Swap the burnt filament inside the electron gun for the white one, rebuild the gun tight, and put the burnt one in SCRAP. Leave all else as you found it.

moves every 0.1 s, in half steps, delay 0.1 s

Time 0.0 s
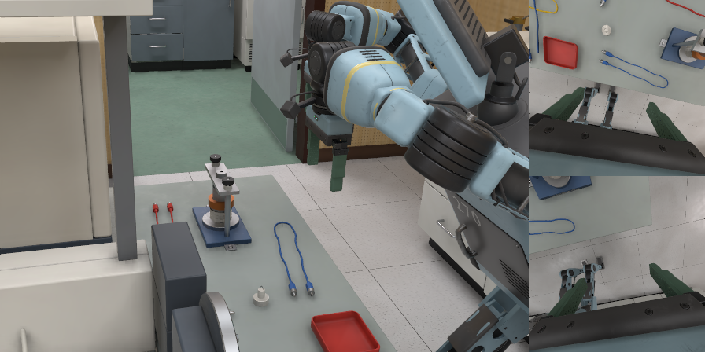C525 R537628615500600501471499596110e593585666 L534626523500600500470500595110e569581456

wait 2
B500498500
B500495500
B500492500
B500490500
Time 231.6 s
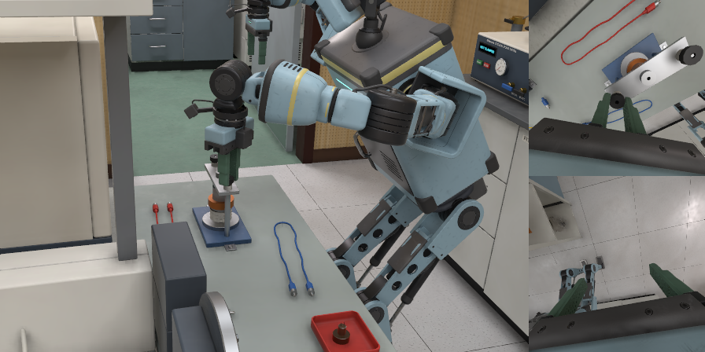C525 R497628752500600501470499595110e552585805 L488645553500600500551500586023e563600540

hold
L500500500500550500500
L500500500500598500500
L500500500500618500500
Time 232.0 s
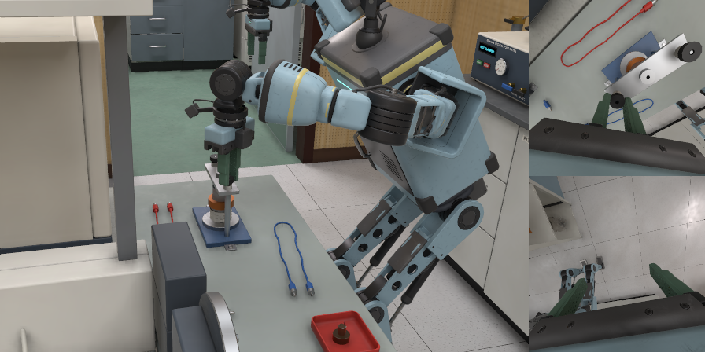C525 R497628752500600501470499595110e552585805 L488645553500600500562500578023e563600540

L500500500498618499500e500502500
L500500500498618499500
L502500501498618499500
L502500501500618500500
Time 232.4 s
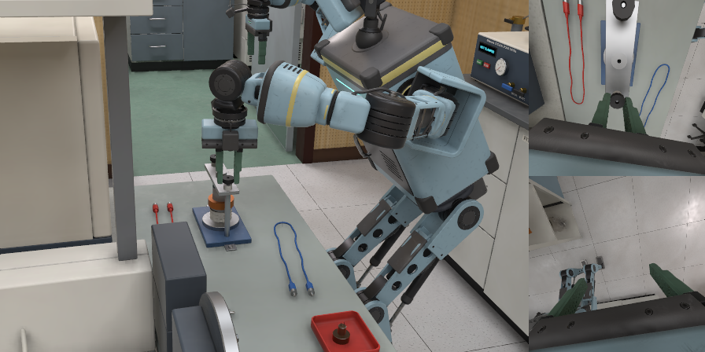C525 R497628752500600501470499595110e552585805 L487645553500600500600500501023e562601540

L503500499500620500500
L504500500498620499500e503498499
L504500500498618499500
L504500500498618499500
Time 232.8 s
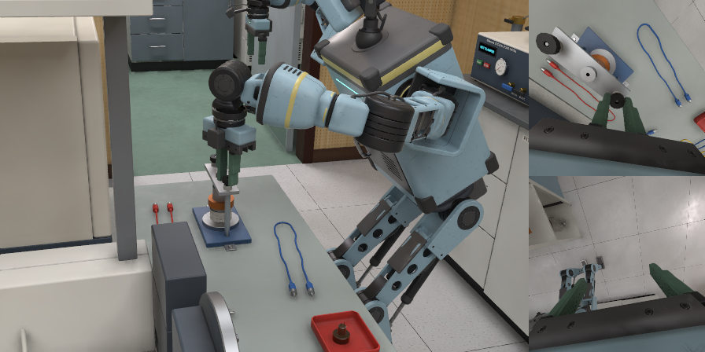C525 R497628752500600501470499595110e552585805 L487645553499600500565500424023e562602540

L505500499499618497500
L505500499499620497500
L506500497498620499500
L506500497498618499500e501502498
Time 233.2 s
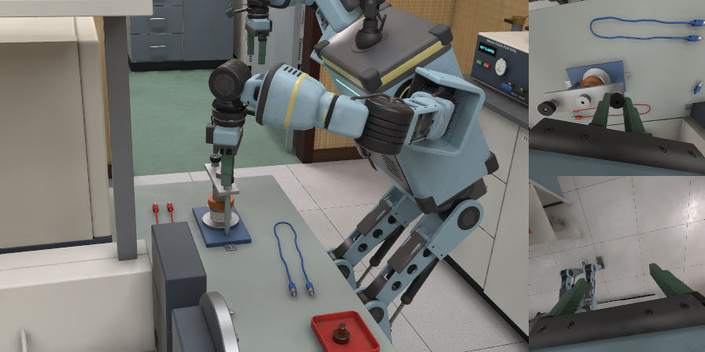C525 R497628752500600500470499595110e552585805 L487645554499600500481500402023e562604539

L505500496497620498500
L505500496497620498500
L506500494497618498500
L504500493497618498500e503502499
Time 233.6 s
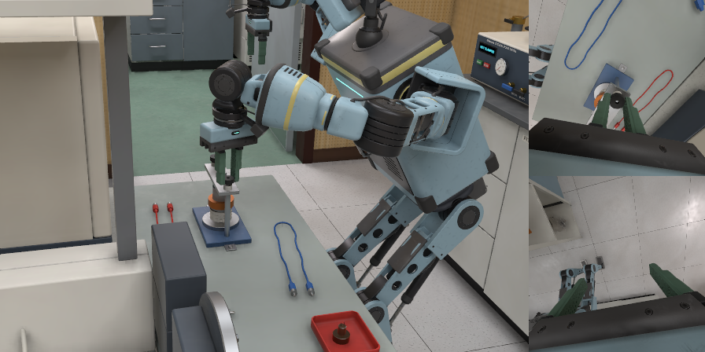C525 R497628753500600501470499595110e552585805 L487645554499600501412500452023e562605539

L504500493497618501500e503496499
L503500495497616501500
L501500494497618501500
L501500494497620501500
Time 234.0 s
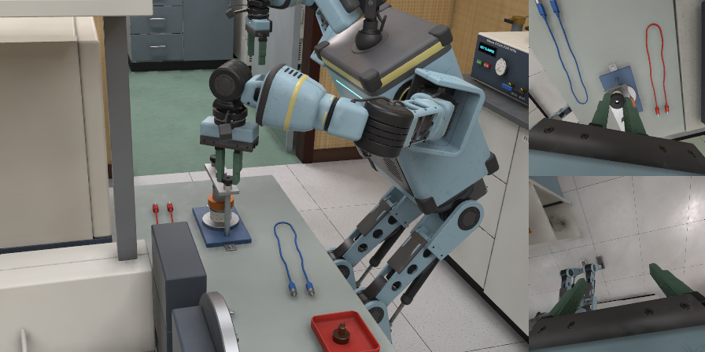C525 R497628753500600500470500595110e552586805 L487645554500600501407500537023e562605539

L501500494497618501500
L501500494497620501500e501502498
L500500496497610501510
L500500496497570501500
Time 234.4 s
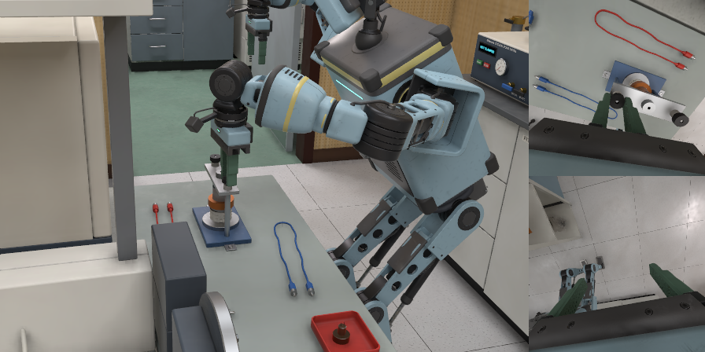C525 R497628752500600500470499595110e552585805 L488645554500600500471500596023e562607539

L501500498498520499500
L500500500500458500500
L499500502500408500500e504494500
L500500500500386500500
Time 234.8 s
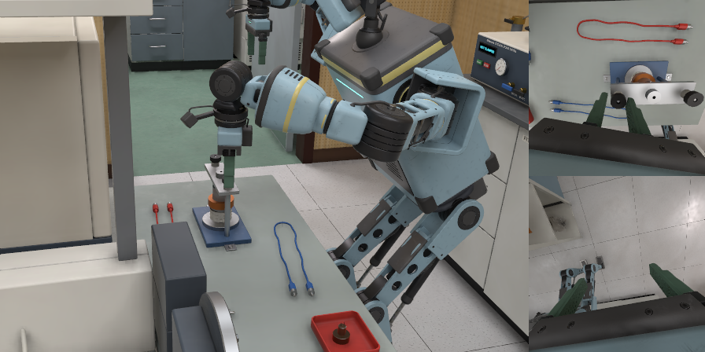C525 R497628752500600501470499595110e552585805 L488645553500600500488500599033e562607539

L500498500500382500500
L500500500501382503500
L500500500501382503500e503490499
L500500500500384500500
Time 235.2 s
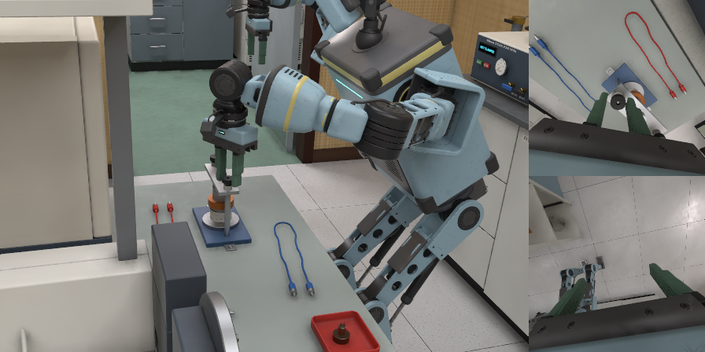C525 R497628752500600501470499595110e552585805 L488645553500600500416500555033e562606539

L500498500500384500500
L500500500502382501500
L500500500502382501500
L500502500502382501500
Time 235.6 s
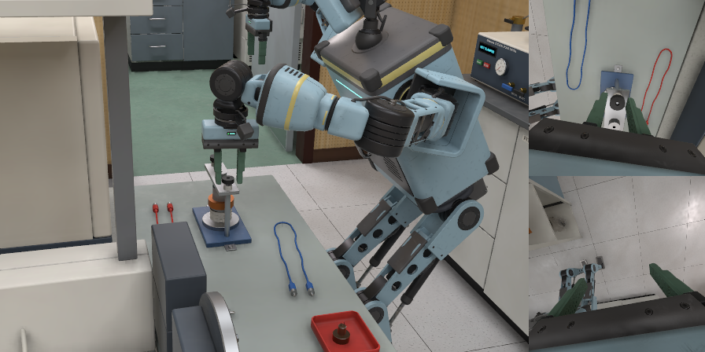C525 R497628752500600501470499595110e552586805 L488645553500600500404500472033e562605539

L500502500500382500500e502490501
L500500500500382500500
L500498500500382500500
L500502500502384501500
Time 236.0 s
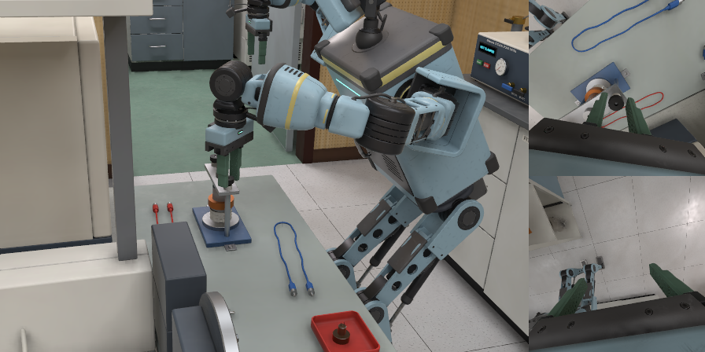C525 R497628752500600501470499595110e552585805 L488645553500600500461500408033e562603539

L500500500502384501500
L500500500500382500500
L500500500500382500500e499492502
L500500500500382500500
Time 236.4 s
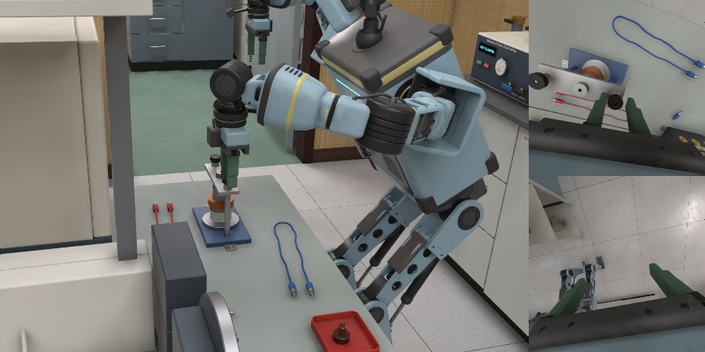C525 R497628752500600501470499595110e552585805 L488645553500600500545500411033e562603539

L500498500500384500500
L500500500500384500500e503488502
L500500500502382501500
L500500500502384501500
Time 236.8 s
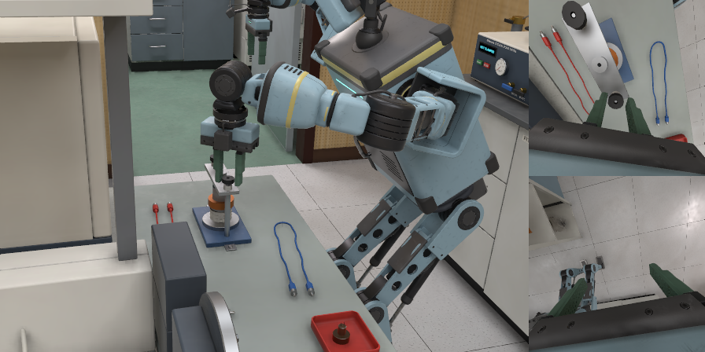C525 R497628752500600501470499595110e552585805 L488645553500600500597500478033e563601540

L500500500500390500483
L500500500500432500500
hold
hold
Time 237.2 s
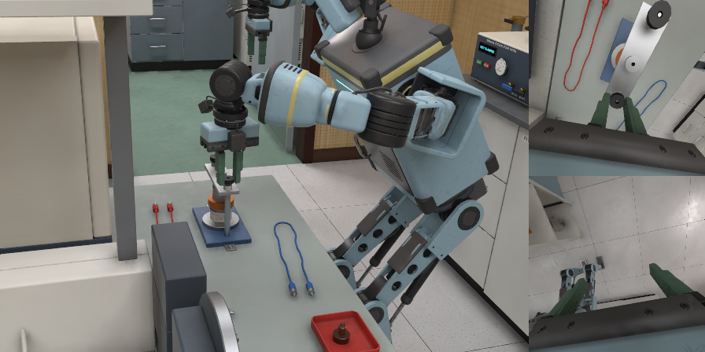C525 R497628752500600501470499595110e552585805 L488645553500600500588501548024e563601540

L500500500500500500500
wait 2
L500500500500548500500
L500500500498598499500
L502500501498616499500
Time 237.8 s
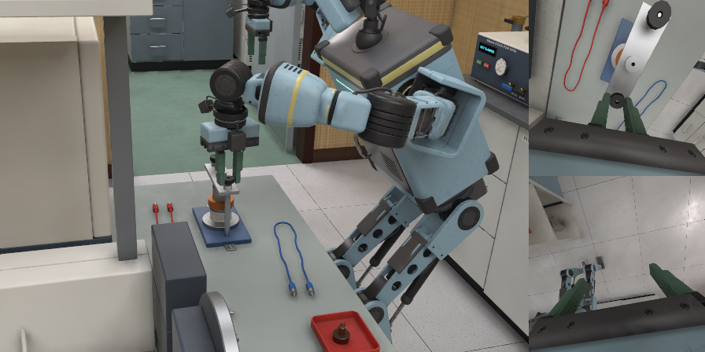C525 R497628752500600501470499595110e552585805 L488645553500600500593500537024e563601540

L502500501498616499500e500500500
L503500502498618499500
L503500502498618499500
L504500500499618497500
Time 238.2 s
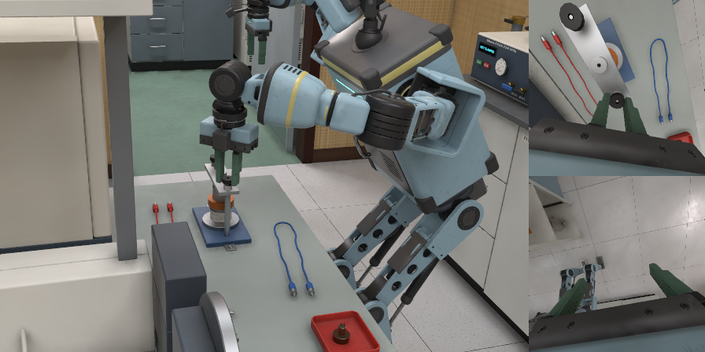C525 R497628752500600501470499595110e552585805 L487645553499600499588500453024e563602539

L504500500499618497500
L505500499499618497500
L507500500499616497500e500498500
L506500497497616498500
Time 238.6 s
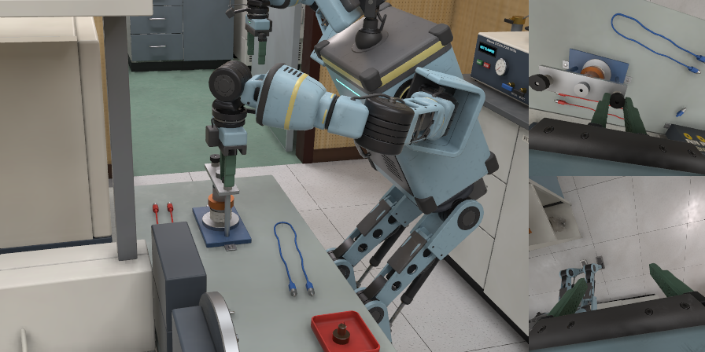C525 R497628752500600501470499595110e552585805 L487645553499600500520500402024e562604539

L506500497497618498500
L506500497497618498500
L507500495497616498500
L506500494498616499500
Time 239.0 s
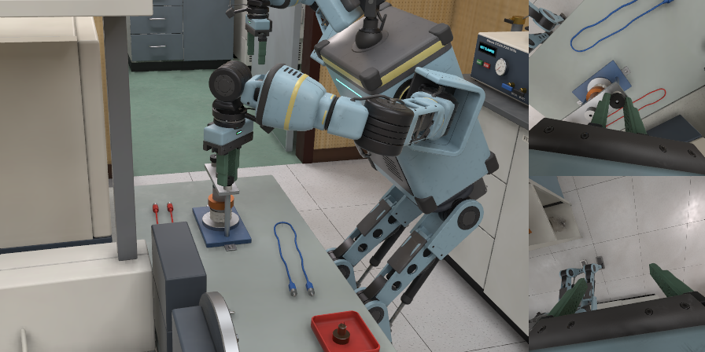C525 R497628753500600501470499595110e552585805 L487645554499600500438500422024e562604539

L506500494498616499500e500496500
L503500495497616498500
L502500497497618498490
L504500498498618499500
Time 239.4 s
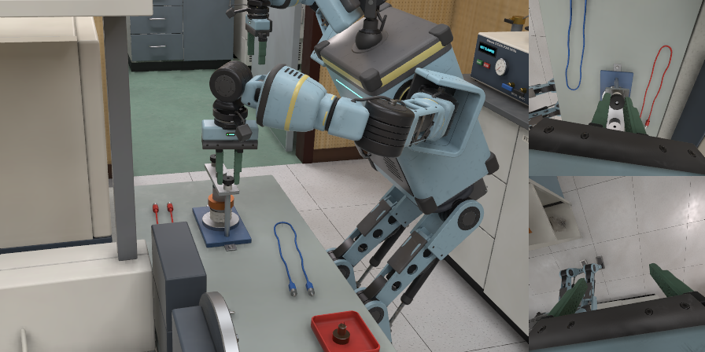C525 R497628752500600500470499595110e552586805 L487645553499600500400499496023e562605539

L504500498498618499500
L504500498498618499500
L504500498498616499500e500498500
L502500497498616499500
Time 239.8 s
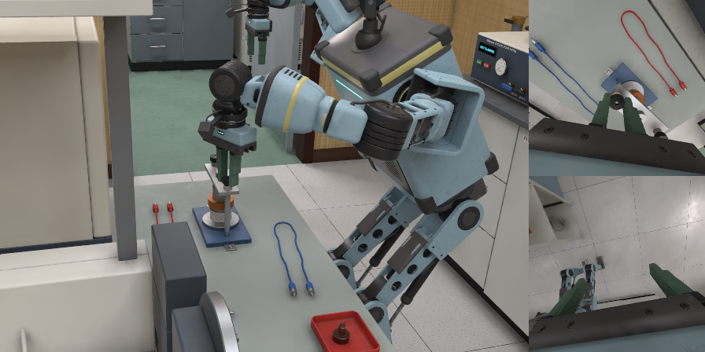C525 R497628752500600501470499595110e552586805 L487645553500600500434500575023e562606539

L504500498498610499510
L504500498498570499500
L502500497498520499500
L501500498500458500500
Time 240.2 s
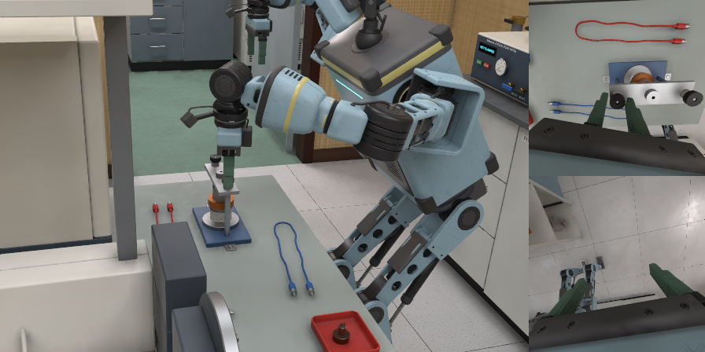C525 R497628752500600501470499595110e552585805 L488645553500600500500500600033e562607539

L500500500500408500500
L500500500500386500500e502490501
L500500500500384500500
L500498500502382501500
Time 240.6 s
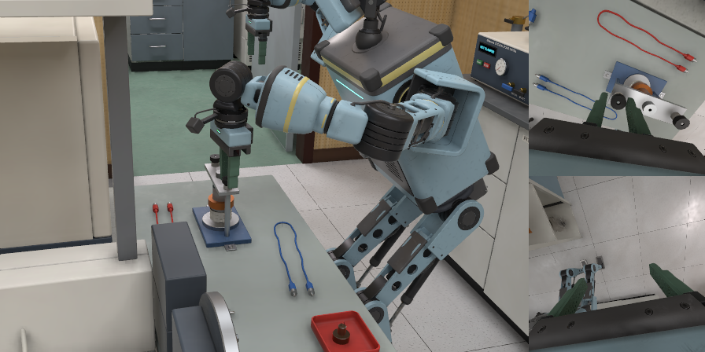C525 R497628752500600501470499595110e552585805 L488645553500600500448500586033e562606539

L500500500502382501500
L500500500500382500500
L500500500500382500500
L499500502500384500500e502492501
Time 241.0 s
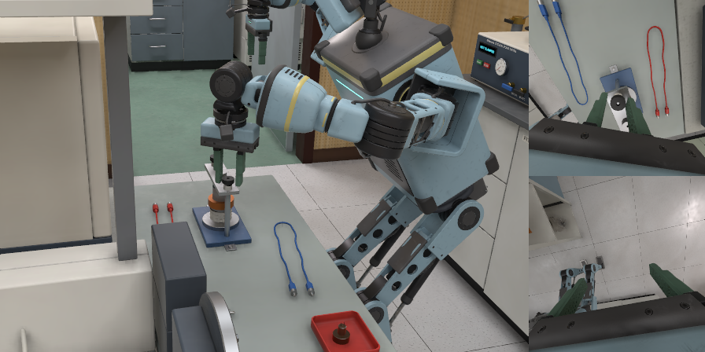C525 R497628752500600501470499595110e552585805 L488645553500600500401500515033e562606539

L500500500500384500500
L500500500499384502500
L500502500500382500500
L500500500502382501500
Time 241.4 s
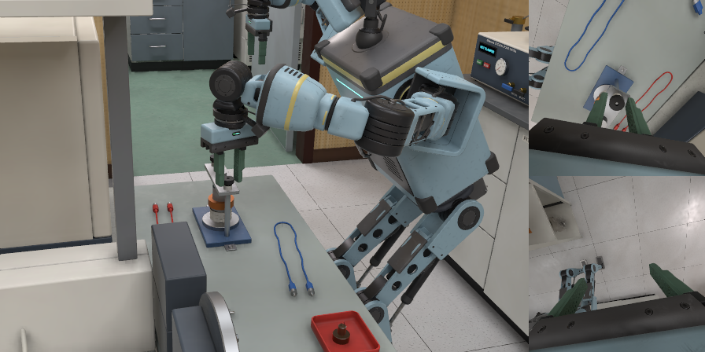C525 R497628752500600501470499595110e552585805 L488645553500600499425500434033e562604539

L500500500502384501500e504488500
L500500500500382500500
L500498500500382500500
L500500500500382500500
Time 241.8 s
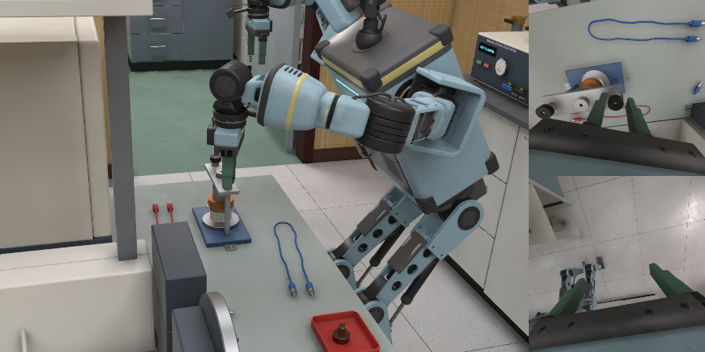C525 R497628752500600501470499595110e552585805 L488645553500600500503500400033e562603539

L500500500499382502500
L500500500499384502500
L500500500502384501500
L500500500502382501500e502490501
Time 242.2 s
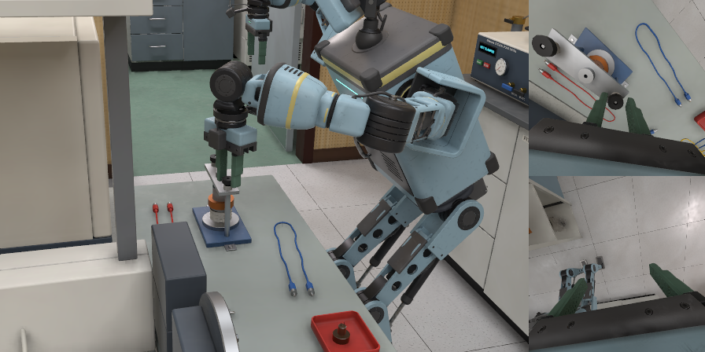C525 R497628752500600501470499595110e552585805 L488645553500600499579500438033e563603539

L500500500500382500500
L500498500500384500500
L500500500502392501483
L500500500502432501500
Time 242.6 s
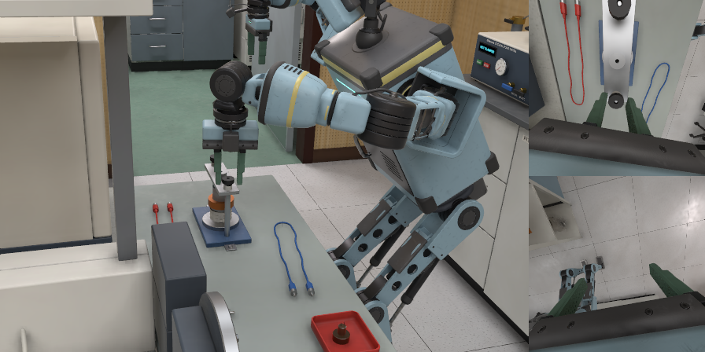C525 R497628752500600501470499595110e552585805 L488645553500600499598500521033e563601540

L500500500
hold
hold
L500500500498550499500
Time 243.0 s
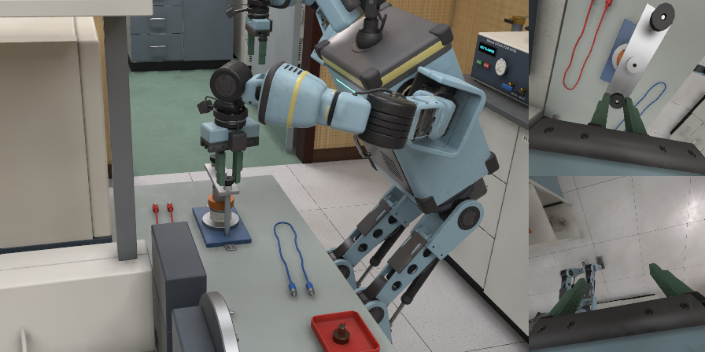C525 R497628752500600501470499595110e552585805 L488645553499600500587501549024e563601539

L500500500498598499500e497502501
L502500501498616499500
L502500501499616497500
L502500501499618497500
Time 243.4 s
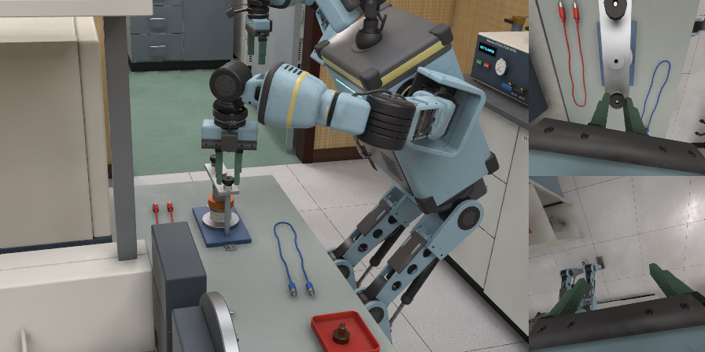C525 R497628752500600501470499595110e552585805 L487645553499600500600501494024e563602539

L504500500498618499500e500498500
L504500500498618499500
L504500500499618497500
L505500499499616497500
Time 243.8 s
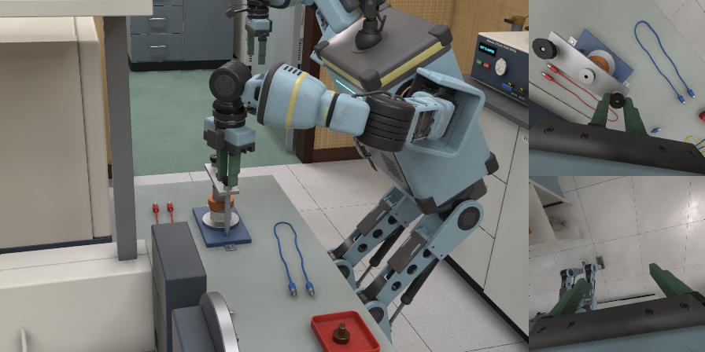C525 R497628752500600500470499595110e552586805 L487645553499600500559501420024e563602539

L505500499498618499500
L505500499497618498500
L506500497497618498500e500498500
L506500497497616498500
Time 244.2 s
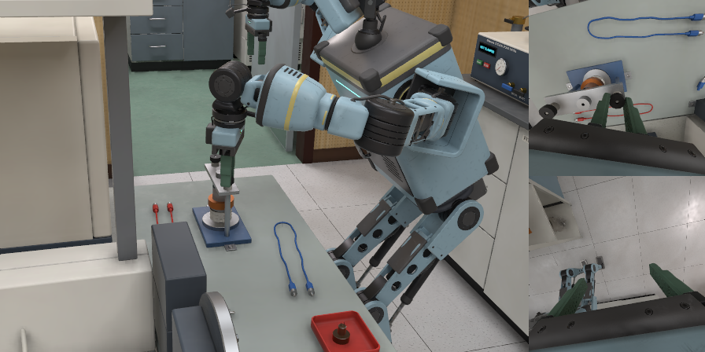C525 R497628752500600501470499595110e552586805 L487645554499600500477500403024e562604539

L505500496497616498500
L506500494497618498500
L506500494498618499500
L504500493497618501500
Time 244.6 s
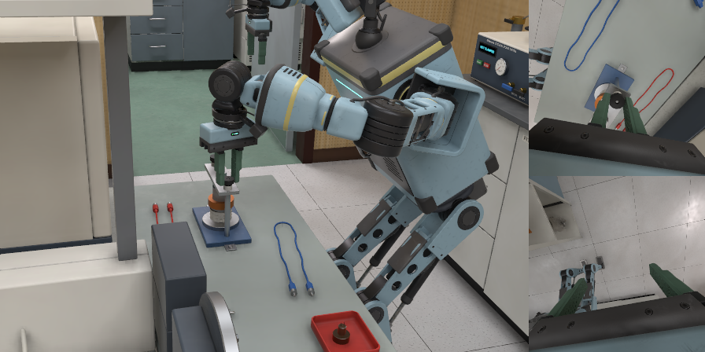C525 R497628753500600501470499595110e552585805 L487645554500600500411500455024e562605539

L504500493497614501500e501500498
L504500493497616501500e503494499
L501500494497616501500
L501500494497618501500
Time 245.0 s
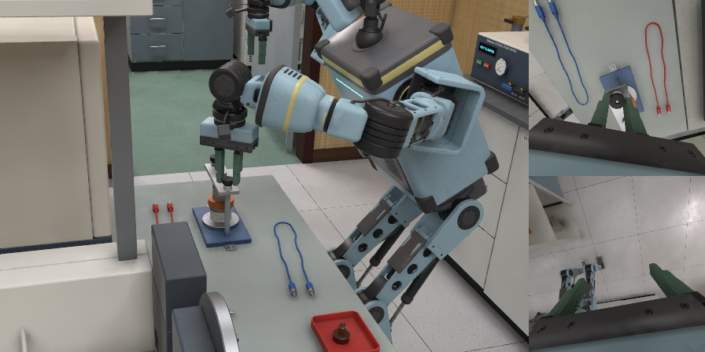C525 R497628752500600501470499595110e552585805 L487645554500600501408500540024e562605539

L501500494497618501500
L501500494497616501500
L500500496498608499510
L500500496498568499508
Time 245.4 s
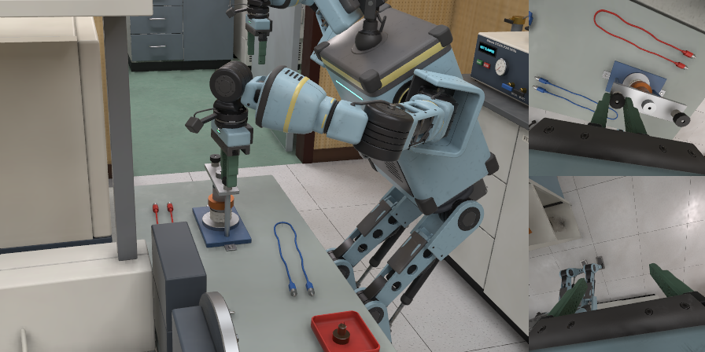C525 R497628752500600500470499595110e552586805 L488645554500600500472500596024e562607539

L499500497499520502500
L500500500499458502500e503490499
L500500500500408500500
L500500500500386500500
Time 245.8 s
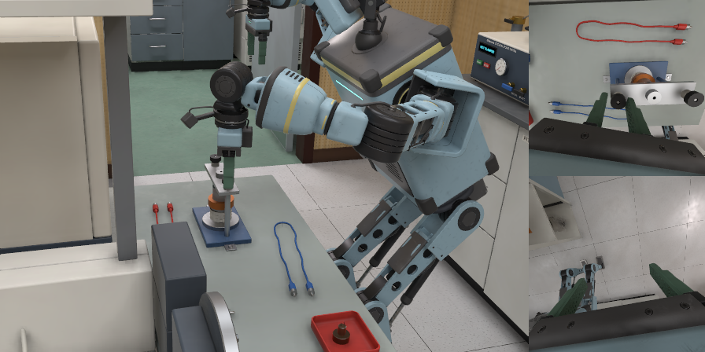C525 R497628752500600501470499595110e552586805 L488645553500600500488500599032e562607539

L500502500500382500500
L500500500502382501500
L500500500502382501500e500496500
L500500500500382500500
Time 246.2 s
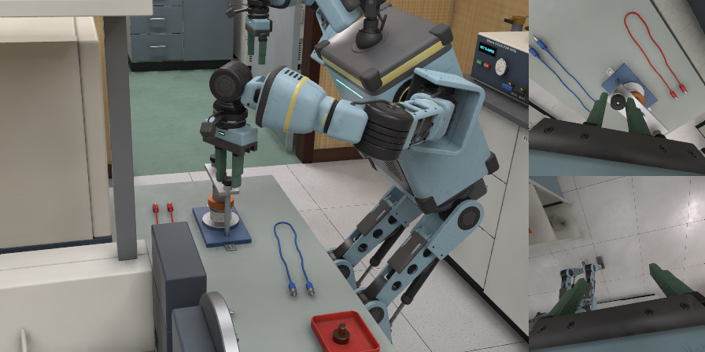C525 R497628752500600501470499595110e552585805 L488645553500600500417500556032e562606539

L500498500500384500500
L500500500502384501500e503496499
L500500500502384501500
L500500500500382500500
